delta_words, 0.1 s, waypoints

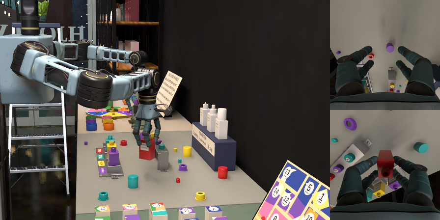R -54 400 1503, 0 100 0, -45 0 -89, 28, tips 19 -21 131, 19 24 131, -19 23 131, -19 -21 131. L -115 373 1983, 0 100 0, 99 0 16, 53, tips 19 34 131, 19 -35 131, -19 -35 131, -19 35 131. Base. Camera 523, 0 19 98, 100 -2 0

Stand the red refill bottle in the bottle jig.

R left 40 up 20 away 100 cw 16 close 15t500517494i500473489m500473489r500525490 L right 0 tipaway 0 open 1t500500500i500500500m500500500r500499500 B500500500
